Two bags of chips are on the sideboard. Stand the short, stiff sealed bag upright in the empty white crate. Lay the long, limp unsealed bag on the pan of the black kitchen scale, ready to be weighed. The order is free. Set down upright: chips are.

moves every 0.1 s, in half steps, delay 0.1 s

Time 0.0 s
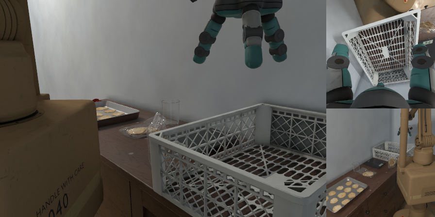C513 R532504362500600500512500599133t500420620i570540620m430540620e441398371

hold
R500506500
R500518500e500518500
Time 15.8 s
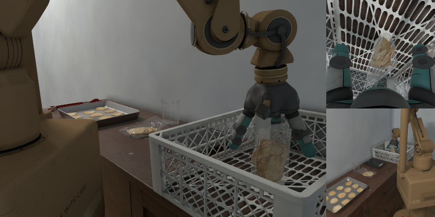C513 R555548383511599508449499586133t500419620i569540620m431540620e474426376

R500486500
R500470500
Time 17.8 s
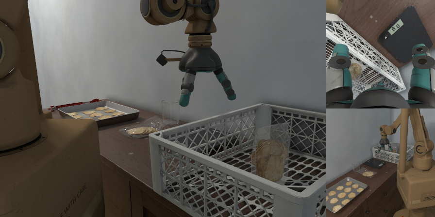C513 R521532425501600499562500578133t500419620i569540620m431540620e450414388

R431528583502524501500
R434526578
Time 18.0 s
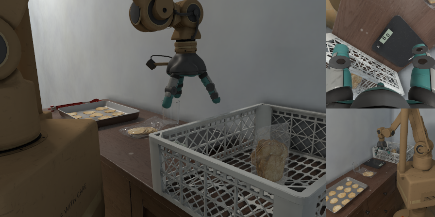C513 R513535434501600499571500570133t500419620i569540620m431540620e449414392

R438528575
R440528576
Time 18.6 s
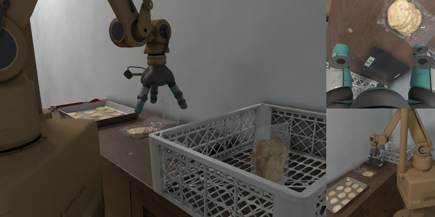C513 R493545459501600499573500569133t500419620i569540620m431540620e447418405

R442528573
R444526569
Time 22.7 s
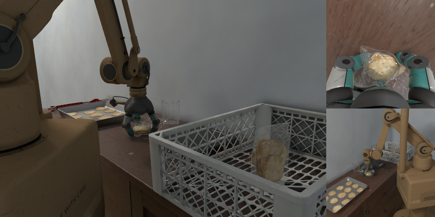C513 R477572480500600500572500569067t500462620i540523620m459524620e451438433

hold
R500494500
R500482500
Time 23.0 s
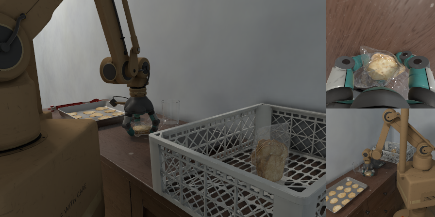C513 R477572480500600500572500569066t500462619i540523620m459524620e451438433

R500466500
R500452500
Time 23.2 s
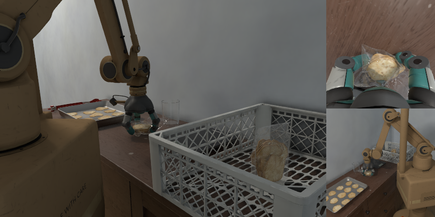C513 R477570480500600500572500569066t500463619i539523620m459524620e450437432

R501446498
R499444497
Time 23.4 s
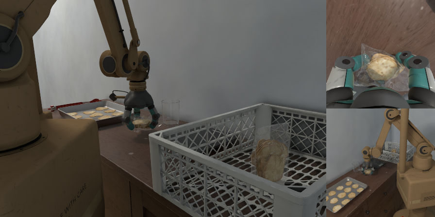C513 R477565480500600500572500569066t500463619i539523620m459524620e449433429

R500448500
R500460500
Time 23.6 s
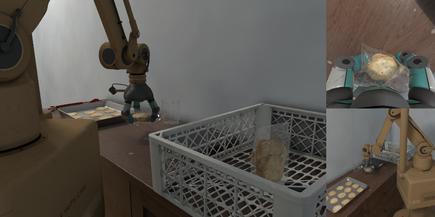C513 R477559480500600500572500569066t500463619i539523620m459524620e447429425

R500476500
R500490500
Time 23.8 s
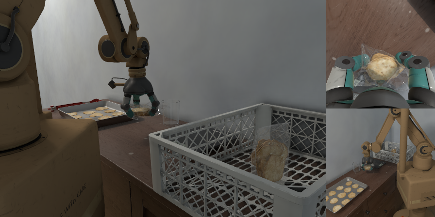C513 R477554480500600500572500569066t500463619i539523620m459524620e445426422

hold
hold
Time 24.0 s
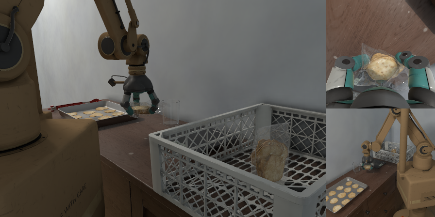C513 R477553480500600500572500569066t500463619i539523620m459524620e445426421

R512500491500502500500
R529498482
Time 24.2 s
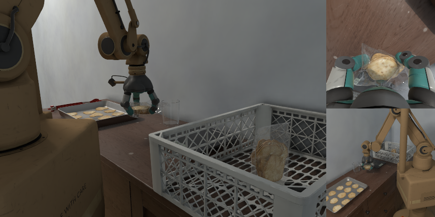C513 R477553480500600500572500569066t500463619i539523620m459524620e445426421

R550498469500502500500
R562500460500504500500
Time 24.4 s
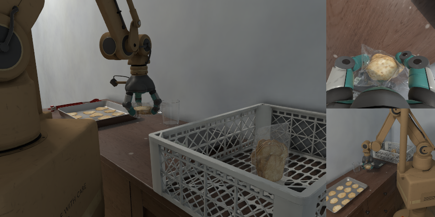C513 R480553478500600500573500568066t500463619i539523620m459524620e446426420

R574500452500504500500
R579498451500504500500
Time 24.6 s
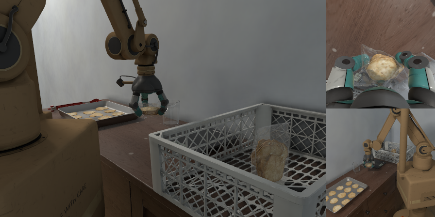C513 R487553474500600500574500568066t500463619i539523620m459524620e449426418

R580498449500504500500
R579500451498504499500
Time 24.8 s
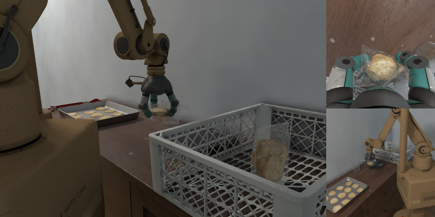C513 R495553468500600500575500566066t500463619i539523620m459524620e453426416

R579500451498506499500
R579500451
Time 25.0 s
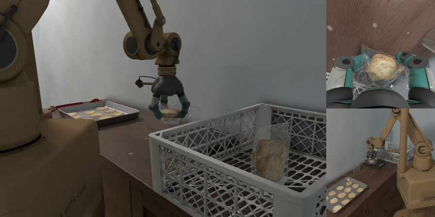C513 R504553463500600500576500565066t500463619i539523620m459524620e457427414

R575500453501504498500
R565502459501504498500
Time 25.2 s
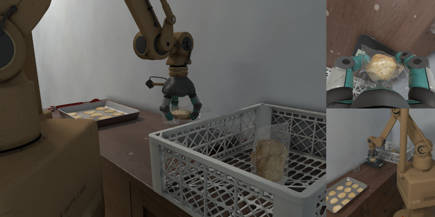C513 R513553458499600500577501564066t500463619i539523620m459524620e461427411

R547512471
R528526484498502499500
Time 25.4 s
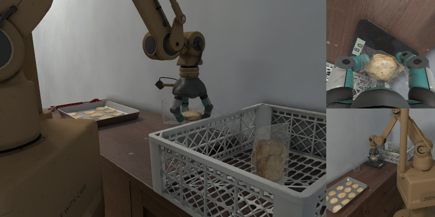C513 R520553453500600501578500563066t500463619i539523620m459524620e464429409

R511536493
R504540498
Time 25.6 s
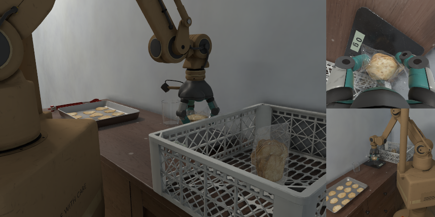C513 R524556451500600500578500562066t500463619i539523620m459524620e467431409

R500534500i488493497
R498524499
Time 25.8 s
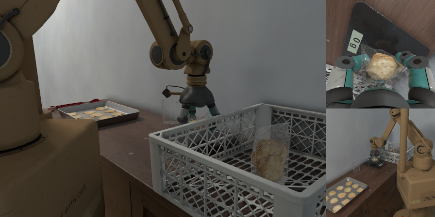C513 R524561451500600500578500562066t500463619i539523620m459524620e470434411

R498512499
hold
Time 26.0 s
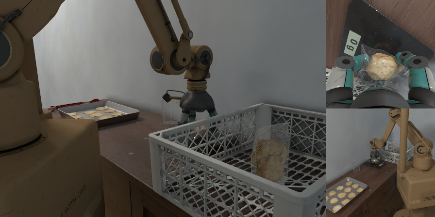C513 R524564451500600500578500562066t500463619i539523620m459524620e471435412

hold
hold
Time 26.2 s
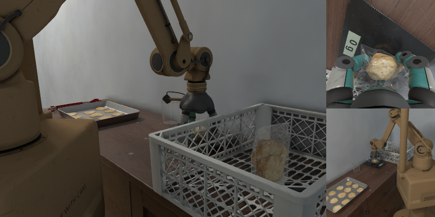C513 R524564451500600500578500562066t500463619i539523620m459524620e472436412

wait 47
R500506500t500503500i490494498m511494498
R500512500t500487505i504502504m497502504
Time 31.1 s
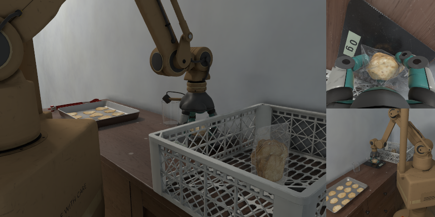C513 R524564451500600500578500562066t500463619i539523620m459524620e472436412

Rt500469504i523513502m479512502
Rt500462500i527516499m474515500
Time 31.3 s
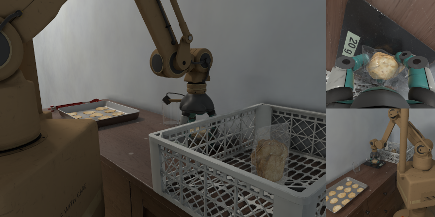C513 R524565451500600500578500562068t500460621i540523621m459524621e472437413

Rt500471497
Rt500483496i514508496m486508496
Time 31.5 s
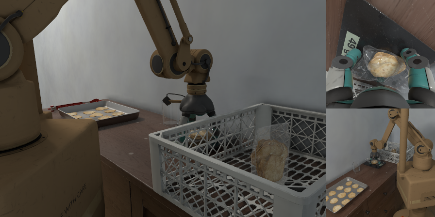C513 R524566451500600500578500562107t500436624i555532624m444532624e473437413

hold
hold
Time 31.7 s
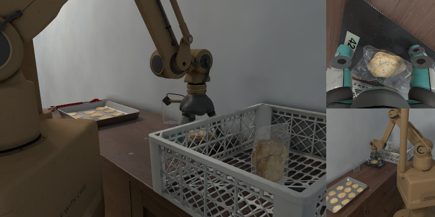C513 R524566451500600500578500562133t500422621i566538621m434538621e473437413

R500498500
R500496500
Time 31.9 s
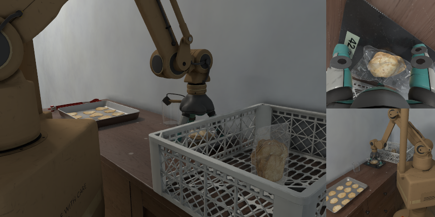C513 R524566451500600500578500562133t500420620i569540620m430540620e473437413

R500484500
R498470499
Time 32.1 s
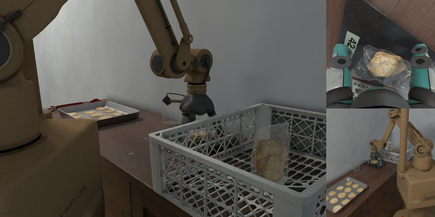C513 R524565451500600500578500562133t500420620i570540620m430540620e472437413

R498450499
R498434499
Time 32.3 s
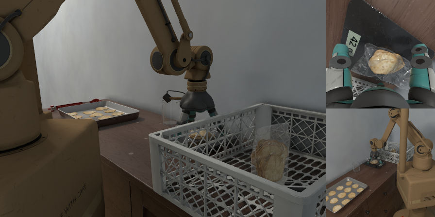C513 R524562451500600500578500562133t500420620i570540620m430540620e471435412

R497420498
R493414496
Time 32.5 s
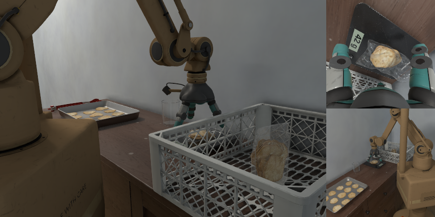C513 R524555451500600500578500562133t500420620i570540620m430540620e467430409

R482420487
R468436475
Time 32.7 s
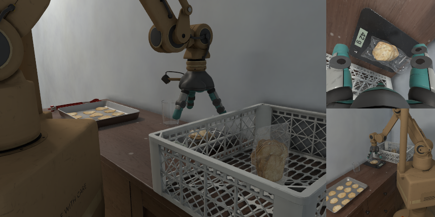C513 R524546450500600500578500562133t500420620i569540620m430540620e462425405

R451454460
R438470451
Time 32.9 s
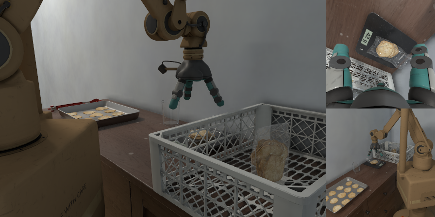C513 R520539448500600500578500562133t500420620i569540620m430540620e456420401

R435480449
R441486454
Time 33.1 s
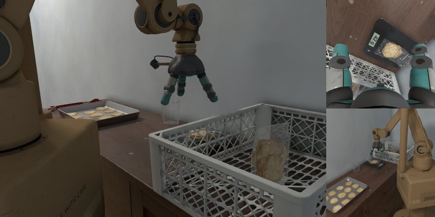C513 R514535443500600500578500562133t500420620i569540620m430540620e450416396

R456492465
R472494477
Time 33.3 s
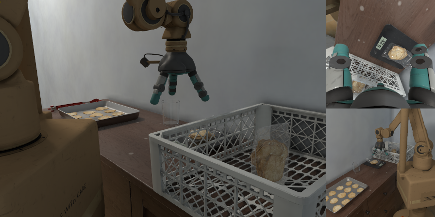C513 R507534438500600500578500562133t500420620i569540620m430540620e445413392

R486498488
hold
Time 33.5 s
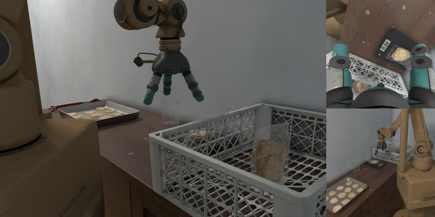C513 R504533435500600500578500562133t500420620i569540620m430540620e442412390

hold
hold
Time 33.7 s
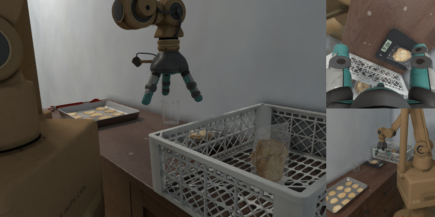C513 R503533434500600500578500562133t500420620i569540620m430540620e442412390

hold
hold
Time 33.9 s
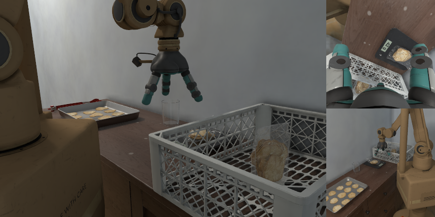C513 R503533434500600500578500562133t500420620i569540620m430540620e442412390

hold
hold
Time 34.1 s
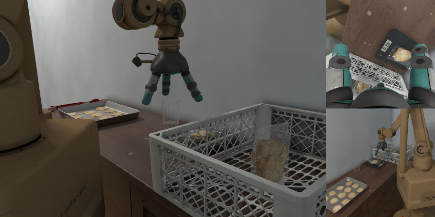C513 R503533434500600500578500562133t500420620i569540620m430540620e442412390

hold
hold
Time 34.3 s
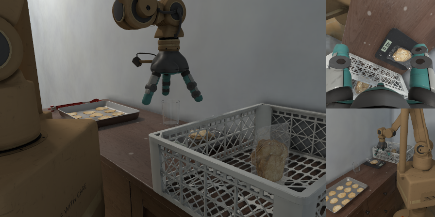C513 R503533434500600500578500562133t500420620i569540620m430540620e442412390

hold
hold
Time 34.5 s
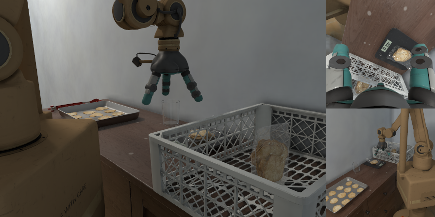C513 R503533434500600500578500562133t500420620i569540620m430540620e442412390

done
